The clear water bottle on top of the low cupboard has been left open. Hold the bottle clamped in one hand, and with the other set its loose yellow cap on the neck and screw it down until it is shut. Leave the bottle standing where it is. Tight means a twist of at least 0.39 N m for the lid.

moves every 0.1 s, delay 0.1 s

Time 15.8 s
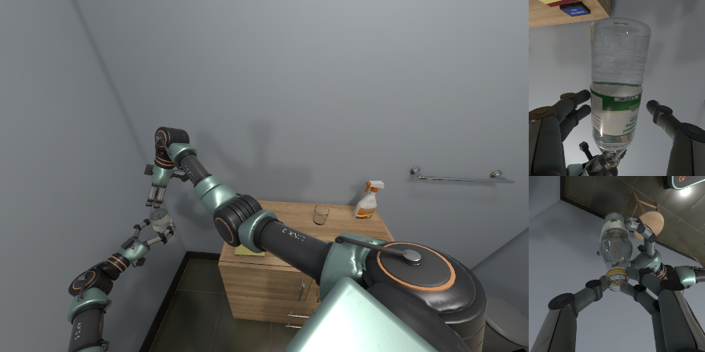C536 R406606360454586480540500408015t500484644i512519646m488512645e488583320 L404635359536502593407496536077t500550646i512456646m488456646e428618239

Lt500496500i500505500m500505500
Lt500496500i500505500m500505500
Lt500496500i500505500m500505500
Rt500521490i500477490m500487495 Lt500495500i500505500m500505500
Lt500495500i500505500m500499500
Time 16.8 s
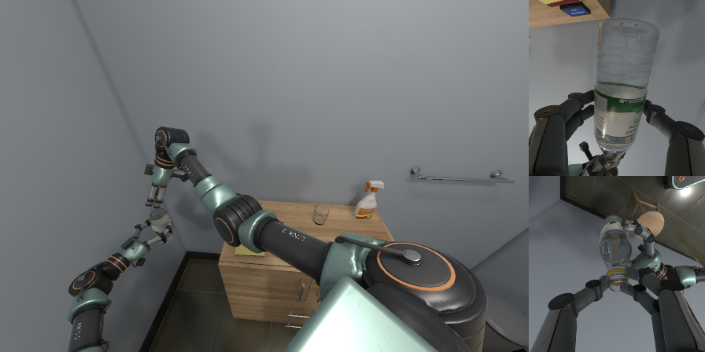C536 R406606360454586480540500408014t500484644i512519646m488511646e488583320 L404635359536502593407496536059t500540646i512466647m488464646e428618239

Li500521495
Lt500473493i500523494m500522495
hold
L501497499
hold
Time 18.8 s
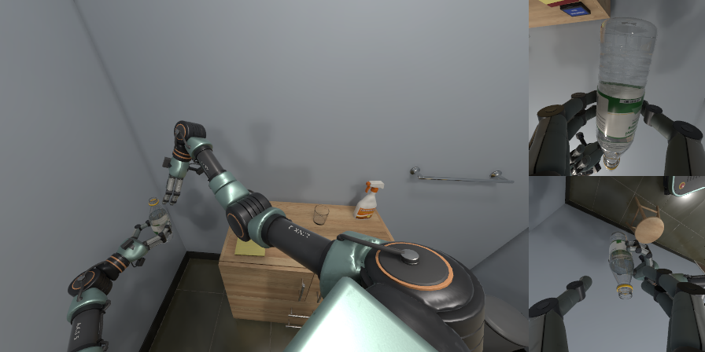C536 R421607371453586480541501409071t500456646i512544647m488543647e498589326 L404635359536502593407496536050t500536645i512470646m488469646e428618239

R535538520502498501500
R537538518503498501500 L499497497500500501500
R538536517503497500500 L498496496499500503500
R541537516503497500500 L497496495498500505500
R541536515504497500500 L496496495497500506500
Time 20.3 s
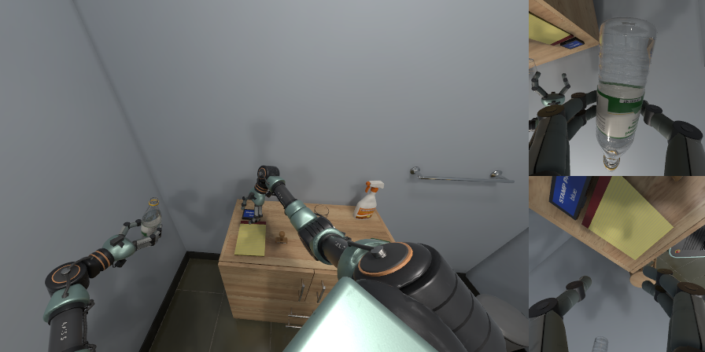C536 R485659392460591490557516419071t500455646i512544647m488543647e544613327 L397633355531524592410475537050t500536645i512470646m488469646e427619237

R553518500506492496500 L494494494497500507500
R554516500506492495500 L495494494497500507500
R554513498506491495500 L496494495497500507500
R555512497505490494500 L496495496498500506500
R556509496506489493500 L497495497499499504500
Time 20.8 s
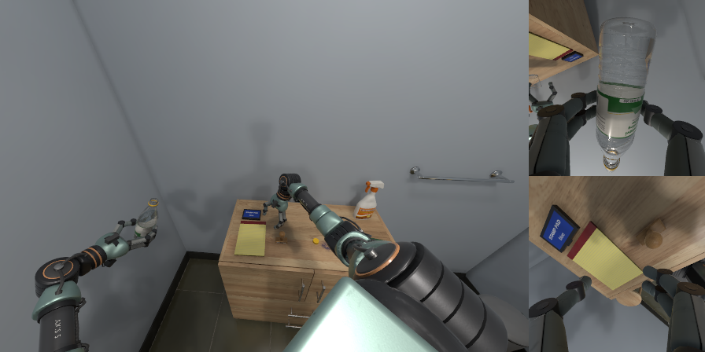C536 R513670394469595494569519430071t500455646i512544647m488543647e564613324 L394631353528533590414467539050t500536645i512470646m488469646e426619237

R555506496506488493500 L498496497499499502500
R557503494505486493500
R557500494505484492500 L500497497500500501500
R556497493505482491500 L500498498
R555494492504480491500
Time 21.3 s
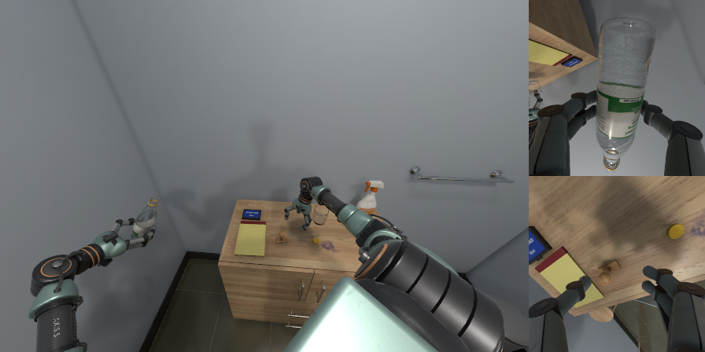C536 R545673392484599499587514453071t500455646i512544647m488543647e587603319 L393630353526535590415464539050t500536645i512470646m488469646e426619237

R552493492503478490500 L500498498
R548497492503478490500
R535512495502482493500
R523528497501486496500
R509533497500492498500
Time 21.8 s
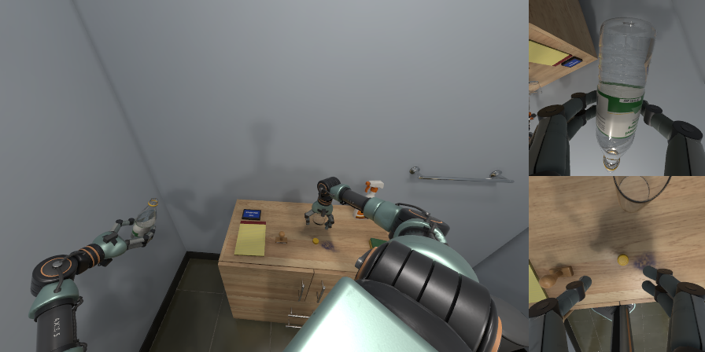C536 R569676390499600500599501488071t500455646i512544647m488544647e595596317 L393630353526535590415464539050t500536645i512470646m488469646e425619237

R500529496500495499500
R496519496
R497510496500499499500
R499503497
hold
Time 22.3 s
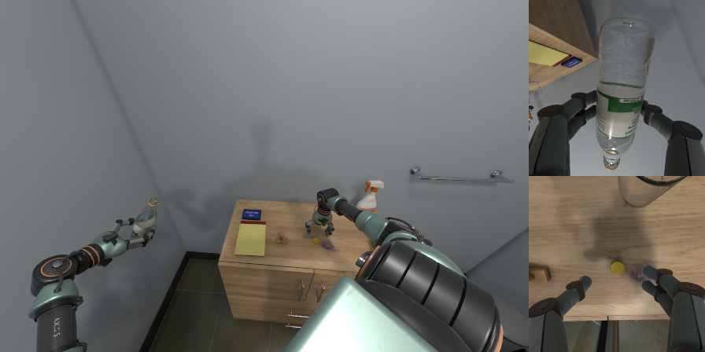C536 R569687389500600500600500494071t500455646i512544647m488544647e591604315 L393630353526535590415464539050t500536645i512470646m488469646e426618237

hold
hold
hold
hold
R499497497 L499498497
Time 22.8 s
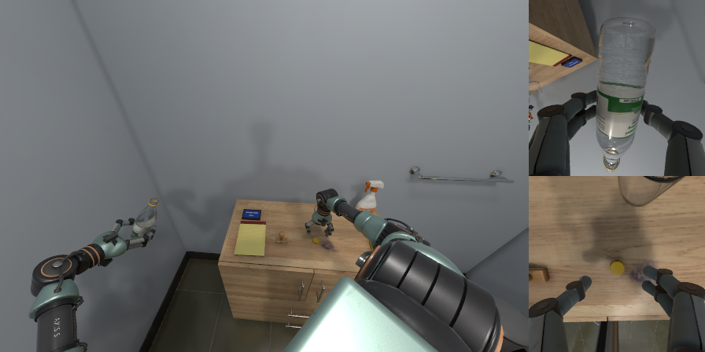C536 R569688389500600500600500494071t500455646i512544647m488544647e590604315 L393630353526535590415464539050t500536645i512470646m488469646e426619237

hold
hold
hold
R500505497t500504500i500496500m500496500
R500513495t500505500i500495500m500495500
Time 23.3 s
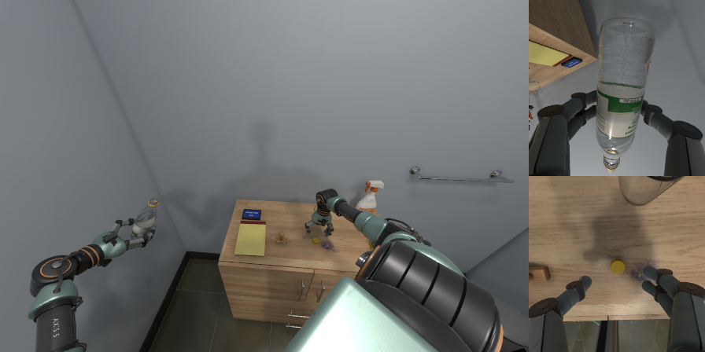C536 R569688388500600500600500494071t500455646i512544647m488544647e590604315 L393630353526535590415464539050t500536645i512470646m488469646e426619237

R499520493t500505500
R499523493t500505500i500495500m500495500
R500523495t500505500i500495500m500495500
R500520497t500505500i500495500m500495500
R500514498t500505500i500495500m500495500
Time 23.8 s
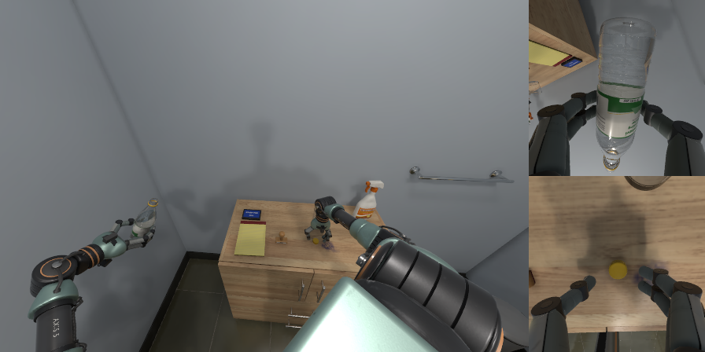C536 R568699386500600500600500494056t500463646i512537647m488536647e584611314 L393630353526535590415464539050t500536645i512470646m488469646e426619237

R500510498t500505500i500495500m500495500
Rt500505500i500495500m500495500
R500501498t500505500i500494500m500495500
Rt500505500m500495500
R500500498t500506500i500494500m500494500
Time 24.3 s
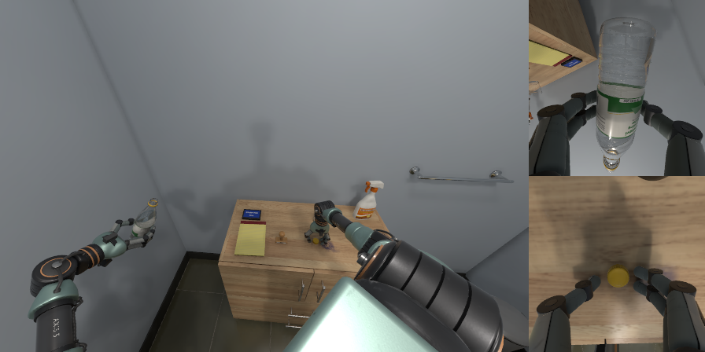C536 R569703387500600500600500494045t500469646i512531647m488530647e582612314 L393630353526535590415464539050t500536645i512470646m488469646e426619237

Rt500506500i500494500m500494500
Rt500506500i500494500m500494500
Rt500506500i500494500m500494500
Rt500506500i500494500m500494500
Rt500506500i500494500m500494500
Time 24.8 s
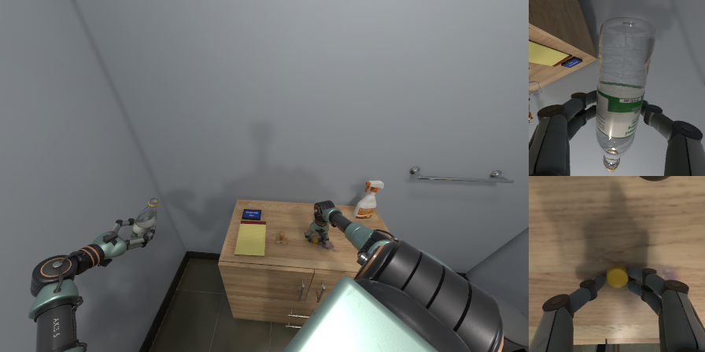C536 R568703387500600500600500494030t500475646i512523647m488522647e582612314 L393630353526535590415464539050t500536645i512470646m488469646e426619237

Rt500502500i500499500m500494500
Rt500501499m500494500
Rm500494500
Rt500508498i500494499m500497499
Rt500518494i500488496m500491496
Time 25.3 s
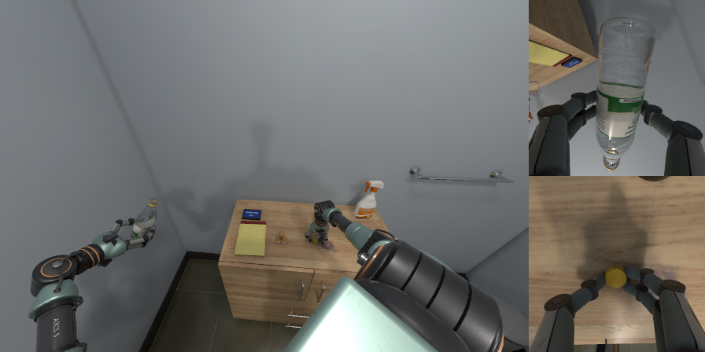C536 R568703387500600500600500494025t500476646i512521647m488515647e582612314 L393630353526535590415464539050t500536645i512470646m488469646e426619237

Rt500527489i500481493m500484493
Rt500527487i500479491m500482491
R500498498t500526488i500478491m500482492
R501489499
R502476500500499501500
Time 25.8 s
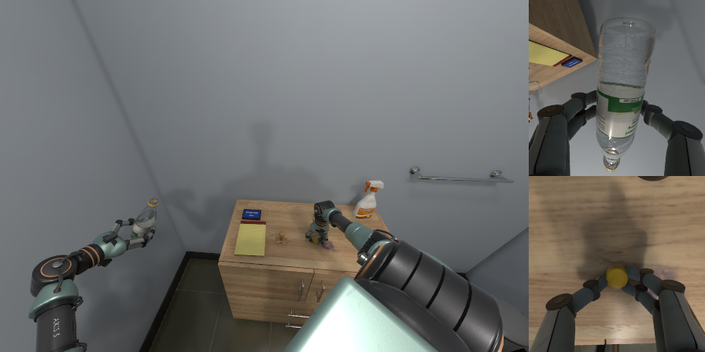C536 R568703386500600500600500494020t500480645i512520647m488514646e582612314 L393630353526535590415464539050t500536645i512470646m488469646e426619237

R505459502501494501500
R506448502502487500500
R504445501501480500500
R499450500500475501500
R486459498499473503500
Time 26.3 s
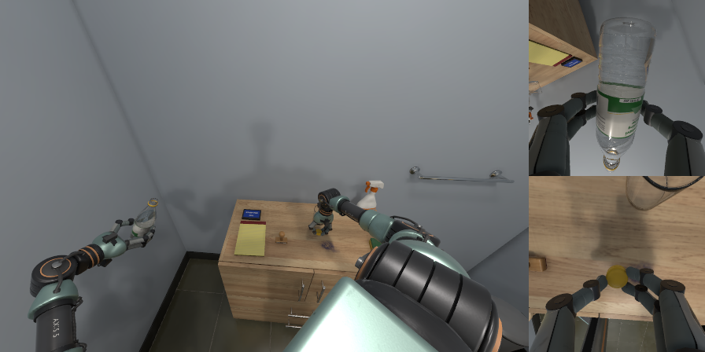C536 R570681388500600502599500515020t500480645i512520647m488514646e597595316 L392630353526535590415464539050t500536645i512470646m488469646e425619237

R472472497499474505500
R460488498499479509500
R452497501500482511500
R447501502500484512500
R447499503501485512500
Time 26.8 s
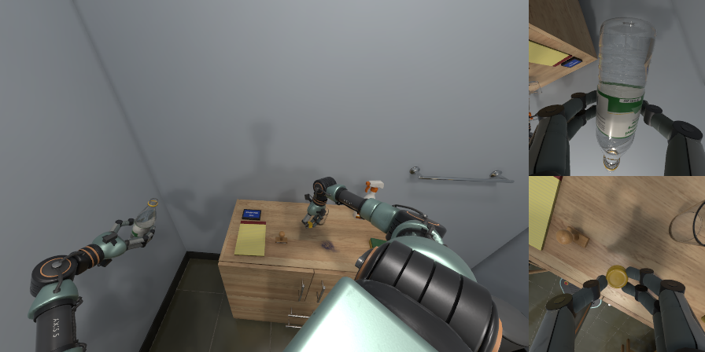C536 R554672388488599499585511551020t500480645i512520647m488514646e595596318 L392630353526536590415464539050t500536645i512470646m488469646e425618237

R446497502502486511500
R446494501502486510500
R447491501502486510500
R446488500503485510500
R447486499503486509500
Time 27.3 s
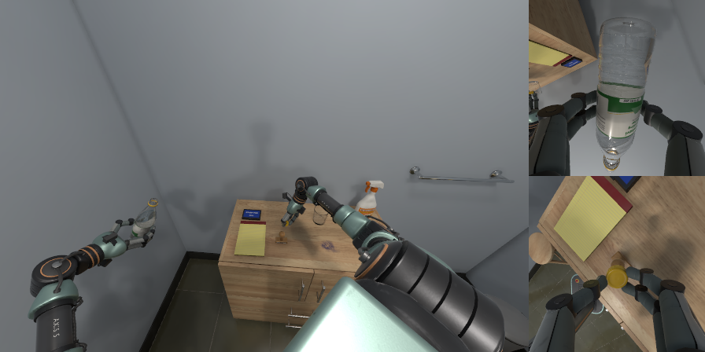C536 R523669390468595495563525574020t500480645i512520647m488514646e574611321 L393630353526535590415464539050t500536645i512470646m488469646e426619237

R449485499503486509500
R448482498504486509500
R448480497504486508500
R449478496504486508500
R451476495504486508500
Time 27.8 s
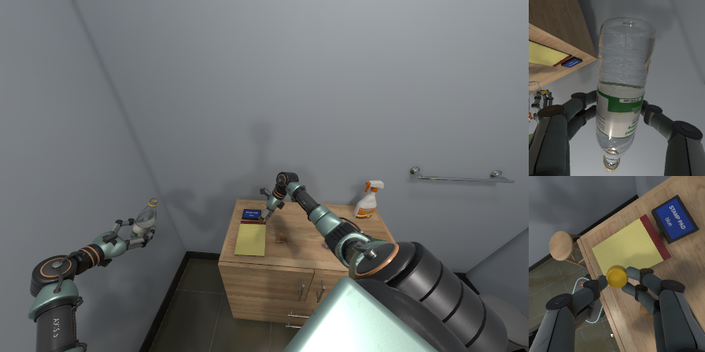C536 R498662390457590492541528587020t500480645i512520647m488514646e560614324 L393630353526535590415464539050t500536645i512470646m488469646e426619237

R452474494505486508500
R453473493505486508500
R453471492505486507500
R454470491506486507500
R454467489506486507500
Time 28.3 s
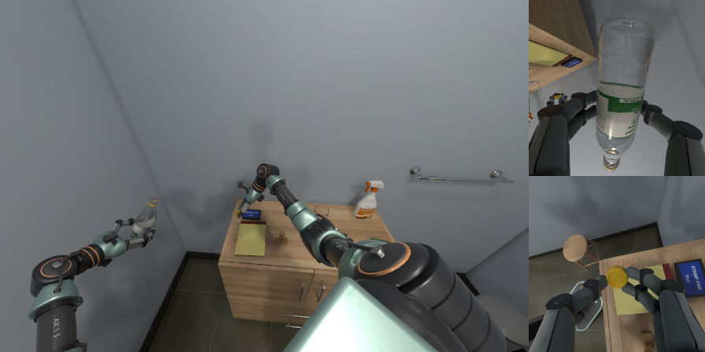C536 R470648387447584486511523597020t500480645i512520647m488514646e538613327 L393630353526535590415464539050t500536645i512470646m488469646e426619237

R457467488506486507500
R458465487506486507500
R460465486507486506500
R460463484507486506500
R462463483507486506500
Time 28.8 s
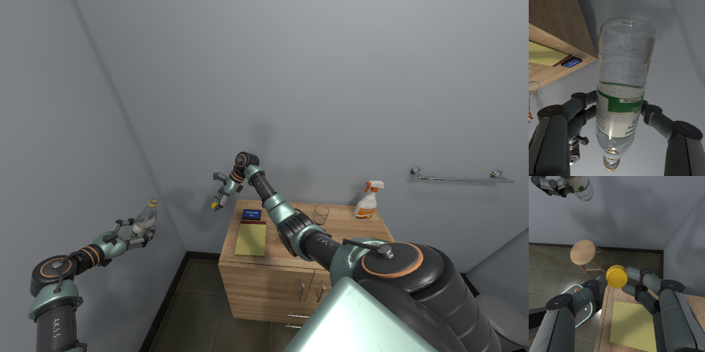C536 R450632382442579481486513598020t500480645i512520647m488514646e525608328 L393630353526535590415464539050t500536645i512470646m488469646e426619237

R463462482507486507500
R464461481508485506500
R465461479508485506500
R465461478508486506500
R468466478508487505500
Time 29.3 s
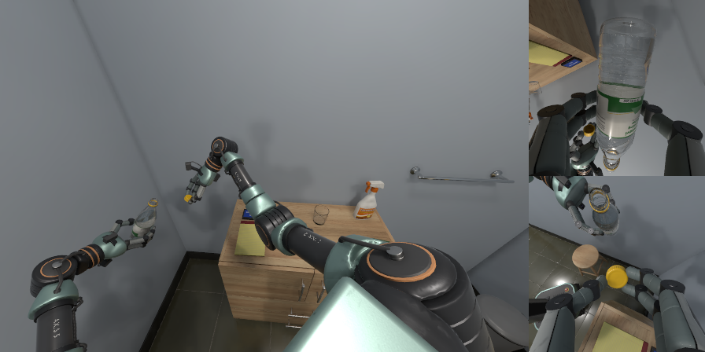C536 R430613374439576476460497592020t500480645i512520647m488514646e509599328 L393630353526535590415464539050t500536645i512470646m488469646e426619237

R471469478508487505500
R475478481507489504500
R480486484505492503500
R486492490504495502500
R493497494
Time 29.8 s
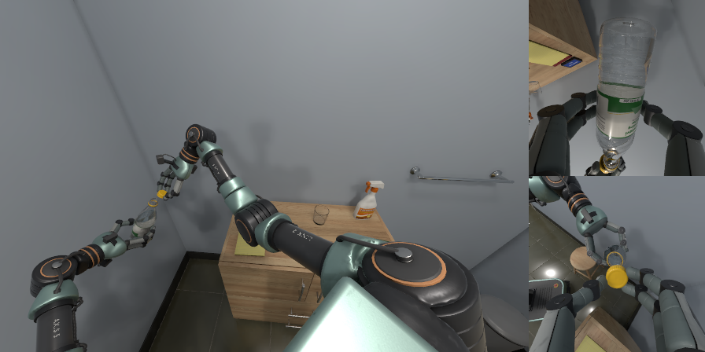C536 R415600364439575473443483580020t500480645i512520647m488514646e498591325 L393630353526535590415464539050t500536645i512470646m488469646e427619237

R498499497501499501500
hold
hold
hold
hold
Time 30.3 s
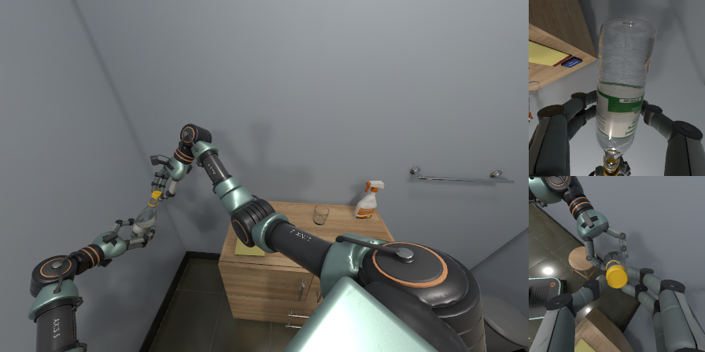C536 R413600363439574473441480579020t500480645i512520647m488514646e496591324 L393630353526535590415464539050t500536645i512470646m488469646e427619237

Rt500525489i500477490
R502499498
hold
hold
hold
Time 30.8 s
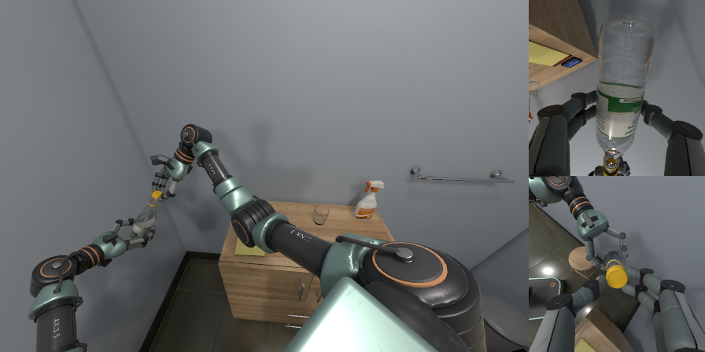C536 R413600363439574473441480579020t500480645i512520647m488514646e497591324 L393630353526535590415464539050t500536645i512470646m488469646e427619237

R502503495502503504500
R501506491503505508500
R500507491502504506500
R498504494
R497502496
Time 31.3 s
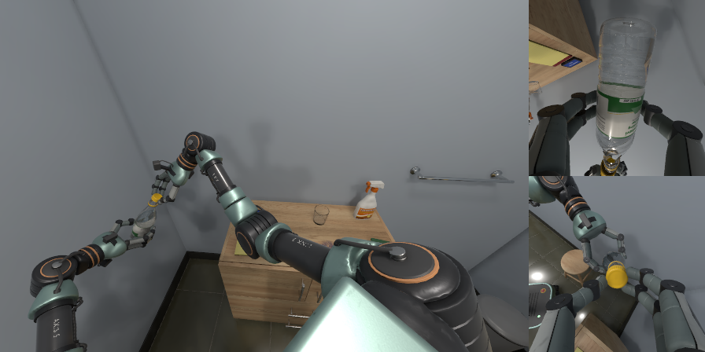C536 R413602361433570478447474581020t500480645i512520647m488514646e499599321 L393630353526535590415464539050t500536645i512470646m488469646e426619237

R496500497
R496498497502499495500
R497497497503499490500
R498497497504499486500
R498498497505499485500
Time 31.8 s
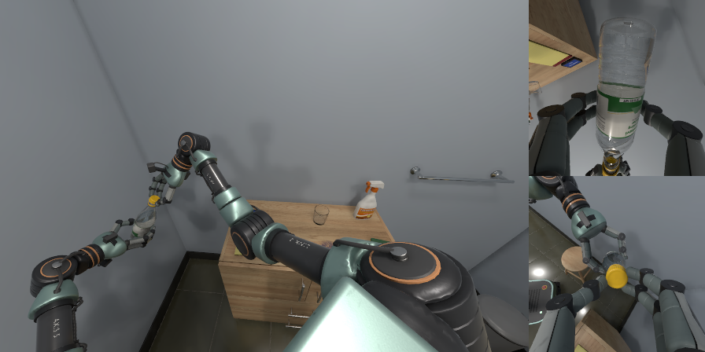C536 R411603360439577480444477580020t500480645i512520647m488514646e493593320 L393630353526535590415464539050t500536645i512470646m488469646e426619237

R499498497504499490500
hold
hold
hold
Lt500477495i500520494m500519495
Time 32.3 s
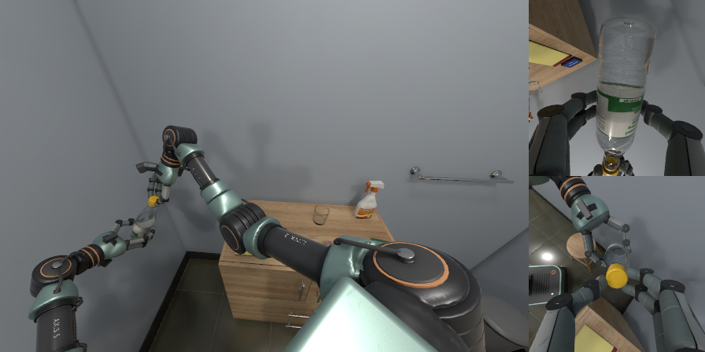C536 R410603360449584482441481578020t500480645i512520647m488514646e491589319 L393630353526535590415464539050t500536645i512470646m488469646e427619237

hold
R500500498
R500501498498503499500
R501501497489519496500
R501499497479535493500
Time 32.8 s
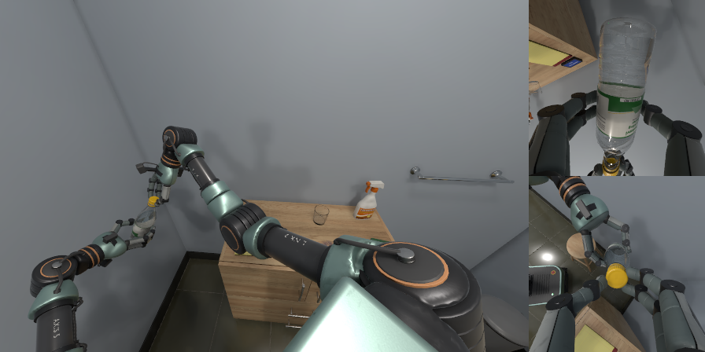C536 R410604360449584482442482579020t500480645i512520647m488513646e490589319 L393630353526535590415464539050t500536645i512470646m488469646e427619237

R502499497474543491500
R502498497473545491500
R501498497473546490500
R500498497473545490500
R500498497473545491500
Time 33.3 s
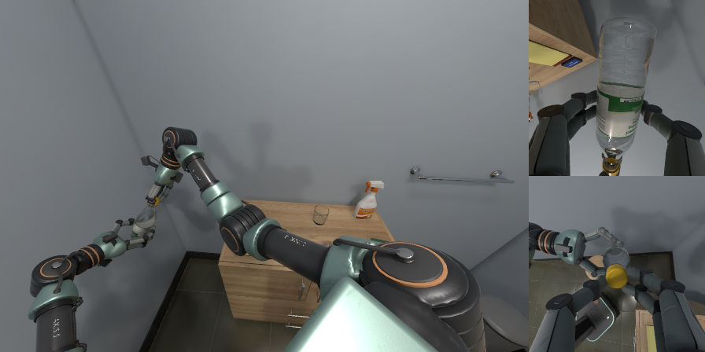C536 R410604359449584482518531593020t500480645i512520646m488513646e490590318 L393630353526535590415464539050t500536645i512470646m488469646e426619237

R500498497473546491500
R500497497473546490500
R500497498472546490500
R500498498472546491500
R500498499473546491500
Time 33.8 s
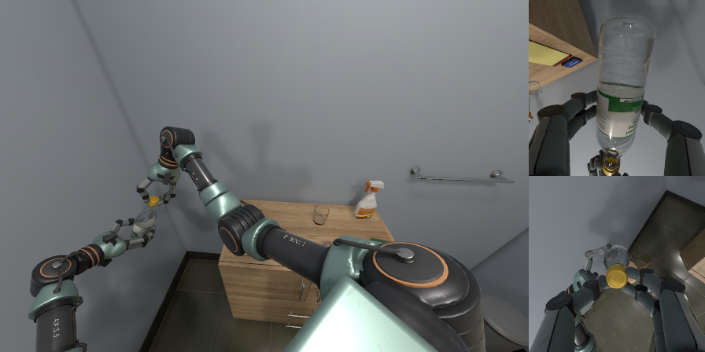C536 R409603359449584482576553537020t500480645i512520646m488513646e490590318 L393630353526535590415464539050t500536645i512470646m488469646e427619237

R500498499472546490500
R500498499472545491500
R501498499472546491500
R501498500473546490500
R501498500472546490500
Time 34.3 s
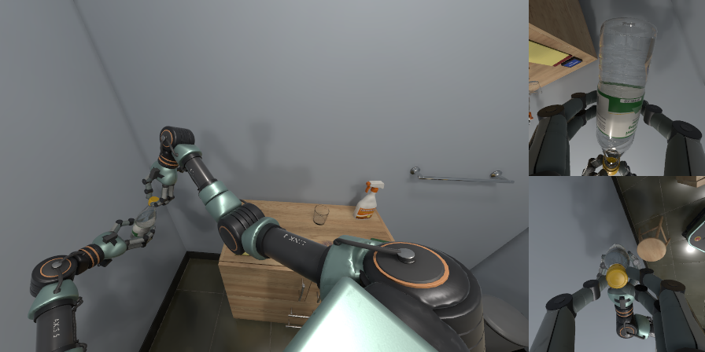C536 R409603359449584482577535446020t500480645i512520646m488513646e490589318 L393630353526535590415464539050t500536645i512470646m488469646e427619237

R501498500473546491500
R501499500472546491500
R501499500472546490500
R502499501472546490500
R502498500473546491500
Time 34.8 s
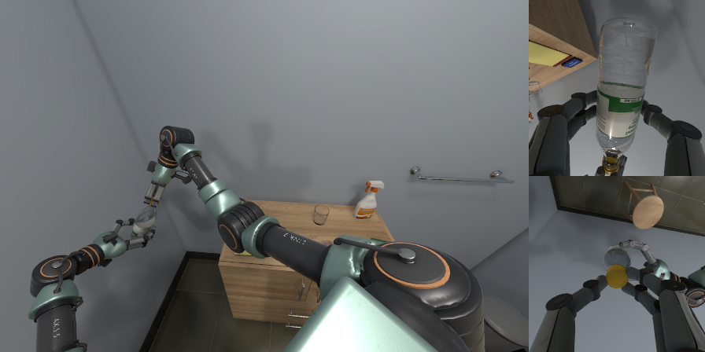C536 R408603360449584482511485402020t500479645i512520646m488513646e489588319 L393630353526535590415463539050t500536645i512470646m488469646e427619237

R503499500473546491500
R503499499474543491500
R503499499483528494500
hold
hold
